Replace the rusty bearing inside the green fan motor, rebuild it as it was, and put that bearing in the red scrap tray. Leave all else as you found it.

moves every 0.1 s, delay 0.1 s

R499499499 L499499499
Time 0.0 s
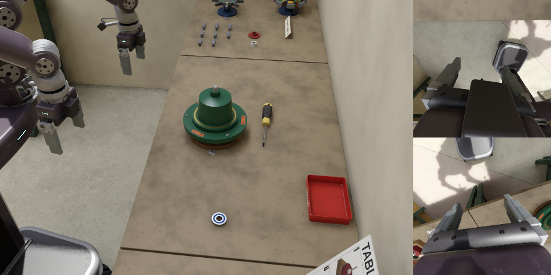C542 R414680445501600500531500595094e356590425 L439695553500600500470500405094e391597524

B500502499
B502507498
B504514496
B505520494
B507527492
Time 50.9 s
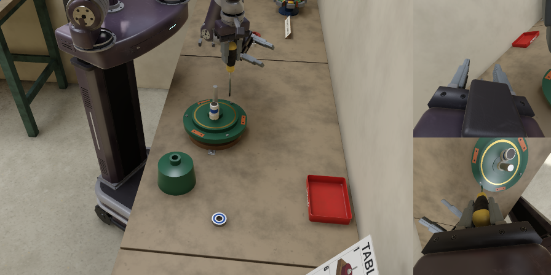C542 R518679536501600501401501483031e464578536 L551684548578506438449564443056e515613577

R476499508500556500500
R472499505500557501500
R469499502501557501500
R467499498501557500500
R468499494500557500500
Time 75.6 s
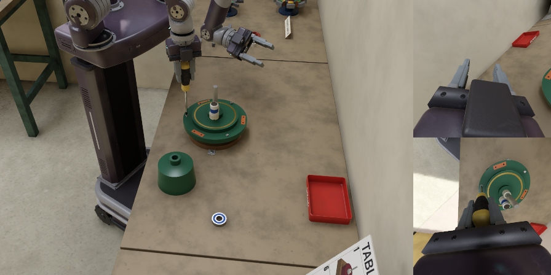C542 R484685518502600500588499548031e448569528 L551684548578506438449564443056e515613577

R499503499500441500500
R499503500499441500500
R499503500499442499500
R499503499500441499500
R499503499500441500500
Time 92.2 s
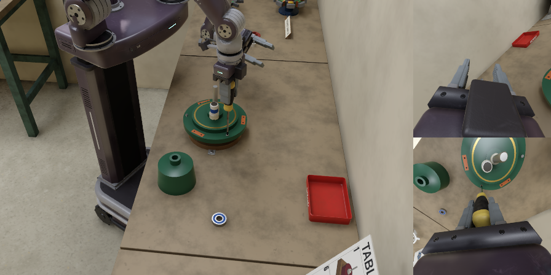C542 R517686494502600502533498594031e467584514 L551684548578506438449564443056e515613577

R498502500499442500500
R498502499499442500500
R498502499499442500500
R498502499499441500500
R499502499499441500500
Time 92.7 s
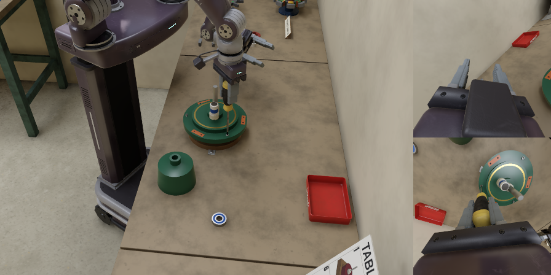C542 R517686494501600502431499573031e467585514 L551684548578506438449564443056e515613577

R499502499499442500500
R499502499499441500500
R499502500499442500500
R499502500499442499500
R499502499500441499500
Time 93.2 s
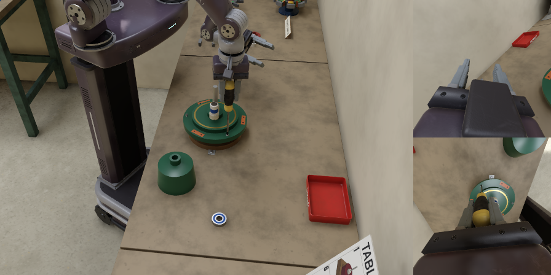C542 R517686493499600501404499473031e468585514 L551684548578506438449564443056e515613577

R499502499500445500500
R499499500499466500500
R499496500499491500500
R499496500499521500500
R498497500499545500500
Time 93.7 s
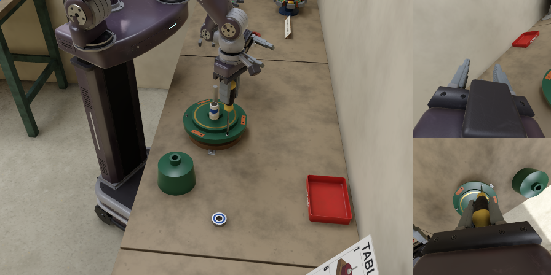C542 R517685493499600500433499426031e468585514 L552684548578507438449564443056e515613577

R498498501500555500500
R498499501500558500500
R499499500500558500500
R499499500500557500500
R499499501500557501500
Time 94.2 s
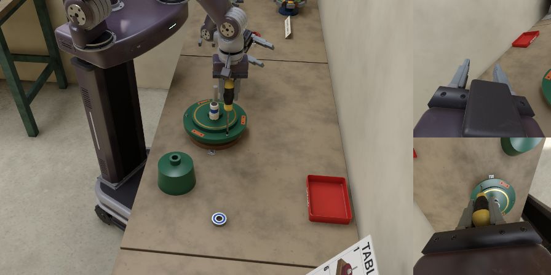C542 R517685493500600501402499521031e467584514 L551684548578507438449564443056e515613577

R498499501500558501500
R499499501499558500500
R499499501499558500500
R499499501500558500500
R499499501500557500500
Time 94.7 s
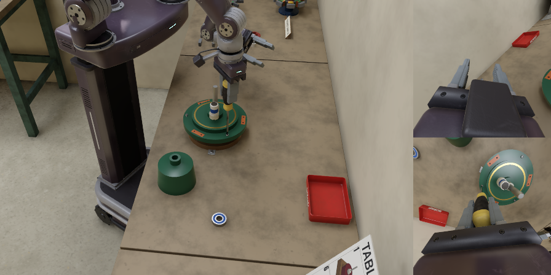C542 R517685493501600501474499596031e467584514 L551684548578507438449564443056e515613577

R499499501500557500500
R499499501500557500500
R500499501500558500500
R500499501500558500500
R499499500500557500500
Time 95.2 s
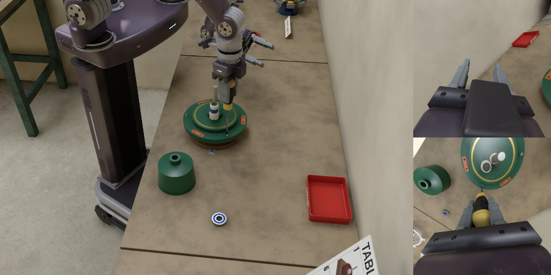C542 R517685494501600500573499568031e466584514 L551684548578507438449564443056e515613577

R499498500500557500500
R499498500500558500500
R500499500499557500500
R500499501499558500500
R500499501500553500500
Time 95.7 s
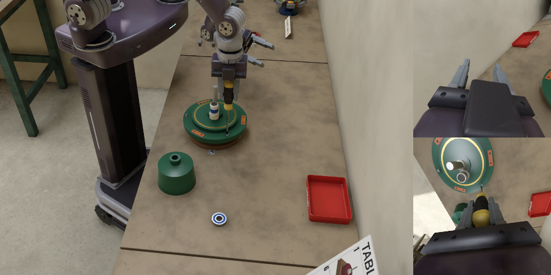C542 R517685493501600499594499466031e467584515 L551684548578507438449564443056e515613577

R499502500500533500500
R499504500
R499503500500502500500
hold
Re502497498
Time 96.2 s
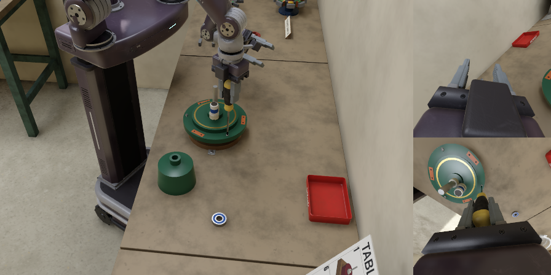C542 R517686493500600499573499432031e467585515 L551684548578506438449564443056e515613577

hold
hold
R498502501500475500500
R498502501500451499500
R498502501500442500500
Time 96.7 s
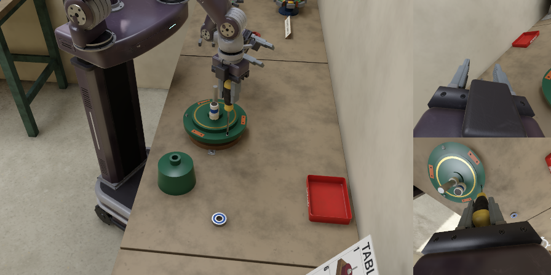C542 R517686494501600499588499452031e467584514 L551684548578506438449564443056e515613577

R499502500500442500500
R498502500500441500500
R498502500500442500500
R498502500500442500500
R498502500500441500500
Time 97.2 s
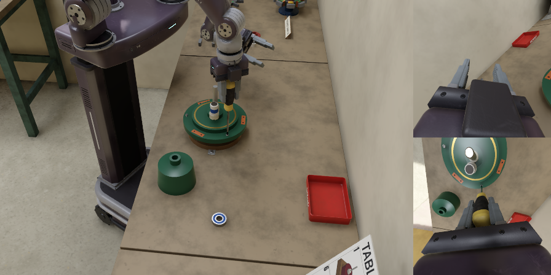C542 R517686494502600501584498554031e467584514 L551684548578506438449564443056e515613577

R498502500499441500500
R498502500499442500500
R498502500499442500500
R498502499499441500500
R498502499499441500500
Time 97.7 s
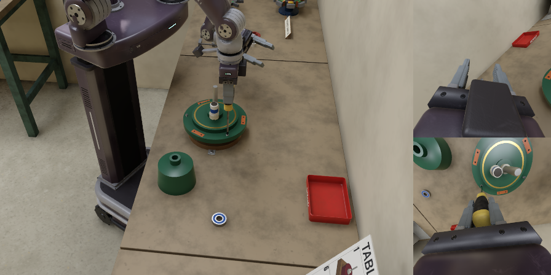C542 R517686494501600502491498600031e467584514 L551684548578506438449564443056e515613577

R498502499499441500500
R498502499499442500500
R499503499499442500500
R499503499499441500500
R499503499499441499500
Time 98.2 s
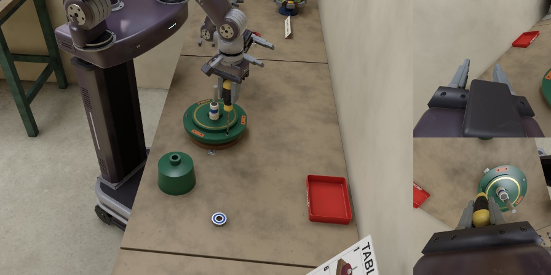C542 R517685493499600502407499537031e468585513 L551684548578506438449564443056e515613577

R499503499499441499500
R499503500499442499500
R499503500499442499500
R499502500499445499500
R499499500499466499500
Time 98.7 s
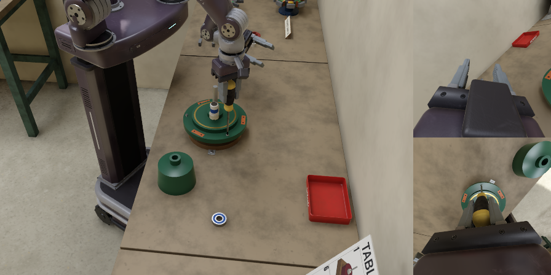C542 R517685493499600501424499435031e468585514 L551684548578506438449564443056e515613577

R499497500499491500500
R499496499500521500500
R499497500499545500500
R498498501499556500500
R498499501500557500500
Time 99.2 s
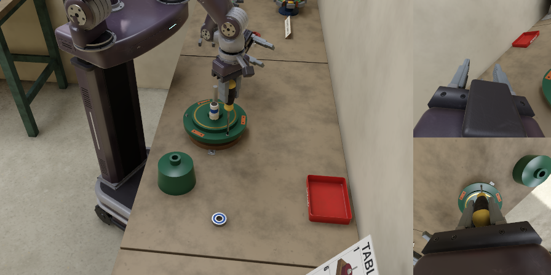C542 R517685493499600500410499457031e467584514 L551684548578507438449564443056e515613577

R499499500500557500500
R499499500500557500500
R499499501500558500500
R499499501500558501500
R498499501500557501500
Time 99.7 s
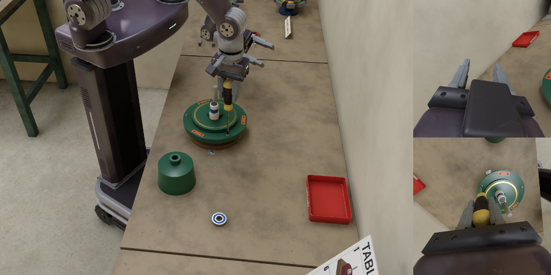C542 R517685493500600502420499560031e467584514 L551684548578507438449564443056e515613577

R499499501499558500500
R499499501499557500500
R499499501500557500500
R499499501500558500500
R499499500500557500500
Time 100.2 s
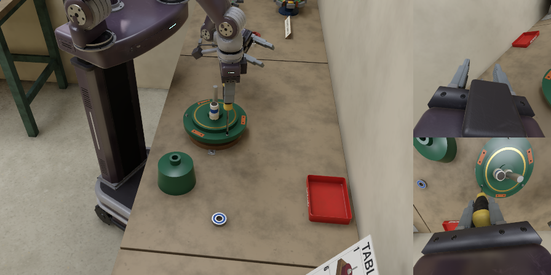C542 R517685494501600501516499599031e467584514 L551684548578507438449564443056e515613577

R499499500500558500500
R499499501500557500500
R500499501500557500500
R500499501500558500500
R500499500500558500500
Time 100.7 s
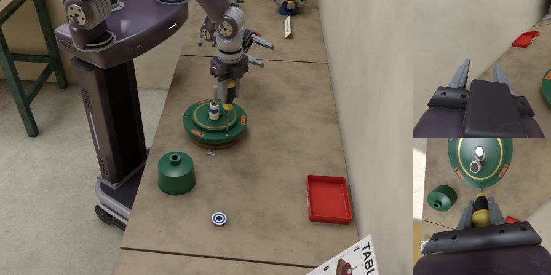C542 R517685494501600500595499531031e467584514 L551684548578507438449564443056e515613577

R499499500499558500500
R499499500499557500500
R499499501500554500500
R499501501500533500500
R499504500500511500500
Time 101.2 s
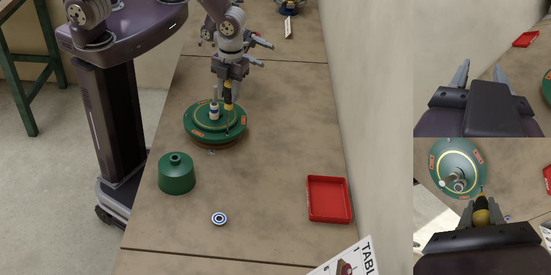C542 R517685494500600499576499435031e467584515 L551684548578507438449564443056e515613577

R499503500500502500500
hold
hold
R499502501500475500500
R499502501500451500500
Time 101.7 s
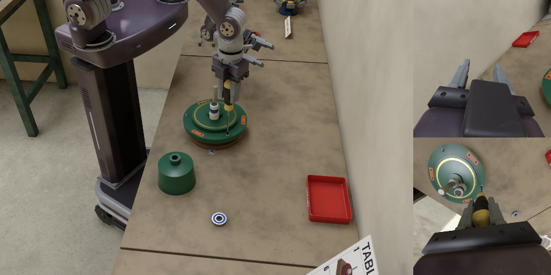C542 R517685493501600499576499435031e467584515 L551684548578506438449564443056e515613577

R498502501500442500500
R498502500500442500500
R498502500500441500500
R498502500500441500500
R498502500500441500500
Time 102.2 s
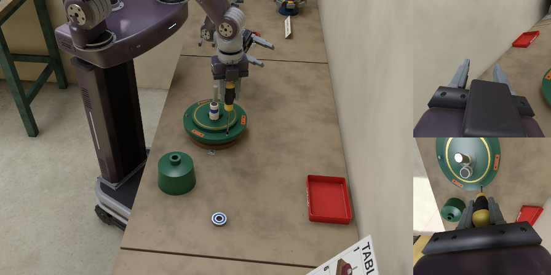C542 R517685494502600500593498536031e467584514 L551684548578506438449564443056e515613577

R498502500500442500500
R498502500500442500500
R498502500499442500500
R498502500499442500500
R498502499499441500500
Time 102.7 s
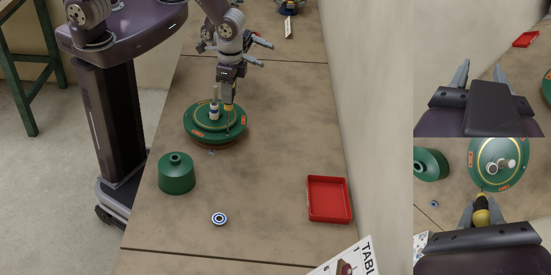C542 R517685494501600502512498599031e467584514 L551684548578506438449564443056e515613577

R498502499500441500500
R499503499499442500500
R499503499499442500500
R499503499499442499500
R499503499499442499500
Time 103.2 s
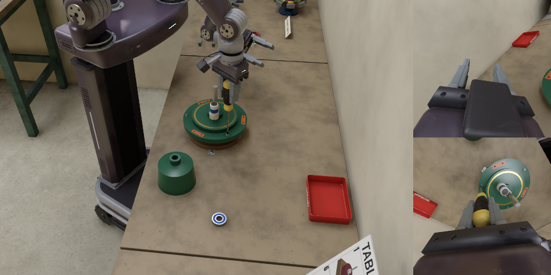C542 R517685493499600502418498557031e468585514 L551684548578506438449564443056e515613577

R499503499499440499500
R499503499499442499500
R499503499499442499500
R500503500499441499500
R500502500499445499500
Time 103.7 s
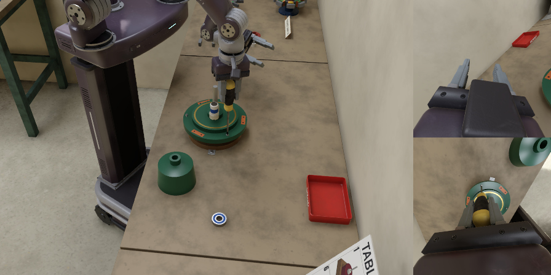C542 R517685493499600501412499453031e468585514 L551684548578506438449564443056e515613577

R499499500500465499500
R499497500500491500500
R499496500499522500500
R499496500499545500500
R498498500499555500500
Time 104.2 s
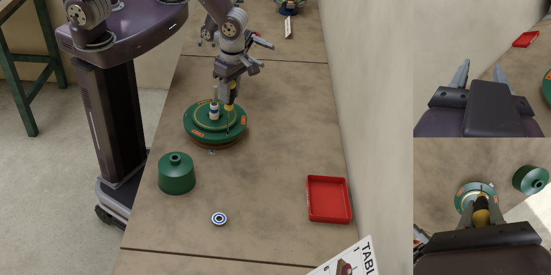C542 R517685493499600500421499439031e467584514 L552684548578507438449564443056e515613577

R498499501500558500500
R499499501500558500500
R499499501500557500500
R498499501500557500500
R498499501500557501500
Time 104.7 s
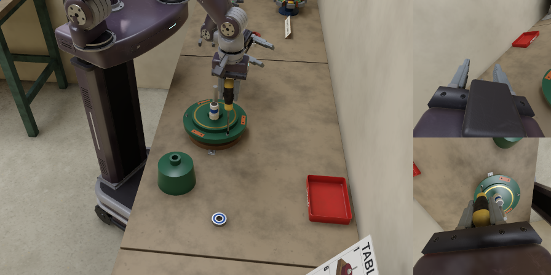C542 R517684493500600501409499542031e467584514 L551684548578507438449564443056e515613577

R499499501500557501500
R500499500500557500500
R499499501499558500500
R499499501499558500500
R499499501500558500500
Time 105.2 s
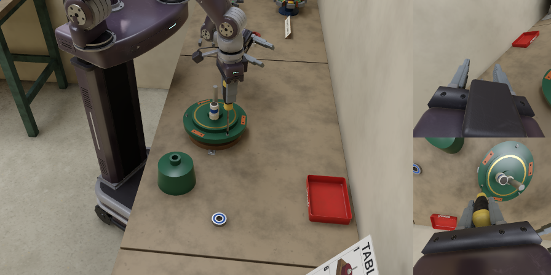C542 R517685493501600501495499600031e467584514 L551684548578507438449564443056e515613577

R499499501500557500500
R499499500500557500500
R500499501500558500500
R500499501500558500500
R500499500500558500500
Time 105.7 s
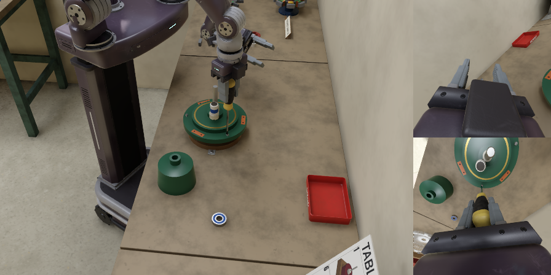C542 R517685494501600500586499551031e467584515 L551684548578507438449564443056e515613577

R499499500499558500500
R499499500499558500500
R499499501500557500500
R499499500500553500500
R500501500499533500500
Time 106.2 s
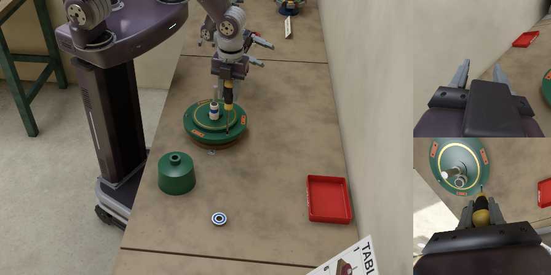C542 R517685494501600499585499448031e467584515 L551684548578507438449564443056e515613577

R499504500
R499503501500502500500
hold
hold
hold
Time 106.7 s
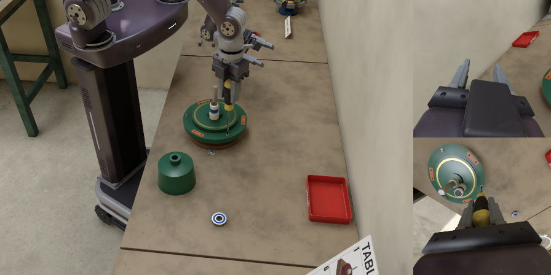C542 R517685494500600499573499432031e467584515 L551684548578506438449564443056e515613577

R498502500500475500500
R498502500500451499500
R498502500500442500500
R499502500500441500500
R499502500500442500500
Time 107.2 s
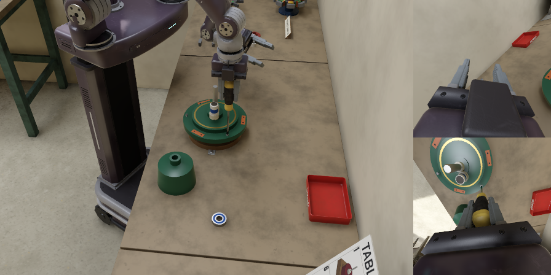C542 R517685494502600500600498503031e467584514 L551684548578506438449564443056e515613577

R498502500500441500500
R498502500499442500500
R498503500499441500500
R498503500499441500500
R498503499500442500500
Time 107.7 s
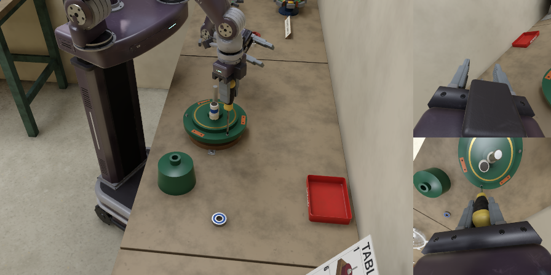C542 R517685494502600501543498590031e467584514 L551684548578506438449564443056e515613577

R498503499500441500500
R498503499499441500500
R498503500499441499500
R499503499499442499500
R499503499499441500500
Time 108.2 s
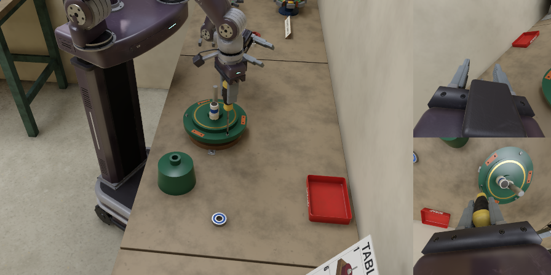C542 R517685493500600502440498580031e467585514 L551684548578506438449564443056e515613577

R499503499499442500500
R499503499499441499500
R499503499499441499500
R499503500499441499500
R499503500499441499500
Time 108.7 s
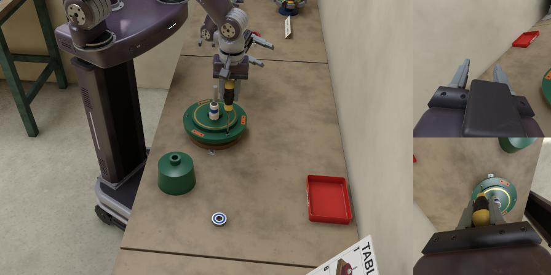C542 R517685493498600501401499483031e468585514 L551684548578506438449564443056e515613577

R499503500500442499500
R500502499500445499500
R499500500500465499500
R499497500499490499500
R499496500499521500500
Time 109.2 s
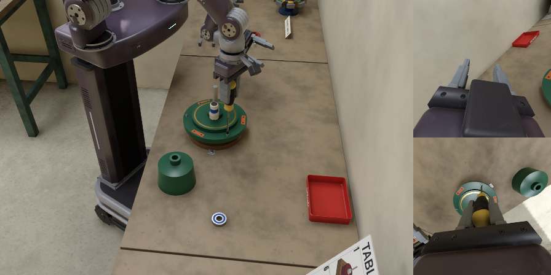C542 R517685493499600500436499423031e467585514 L552684548578507438449564443056e515613577

R499496500499545500500
R498499501499555500500
R498499501500557500500
R499499501500558500500
R499499501500558500500
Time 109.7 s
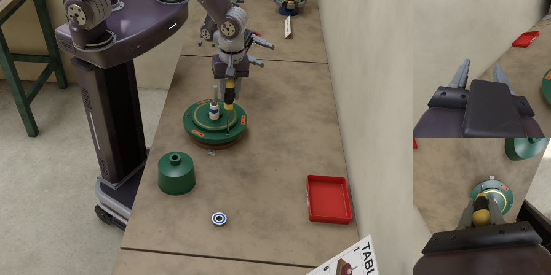C542 R517684493499600501401499510031e467584514 L551684548578507438449564443056e515613577

R499499501500557500500
R498499501500557500500
R498499501500558501500
R499499500500557501500
R500499500500557500500
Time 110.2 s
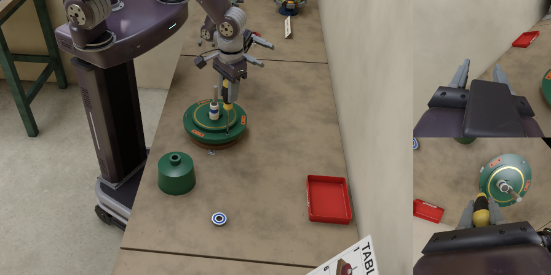C542 R517684493500600502463498593031e467584514 L551684548578507438449564443056e515613577

R499499501499558500500
R499499501499558500500
R499499501500557500500
R500499500500557500500
R500499500500557500500
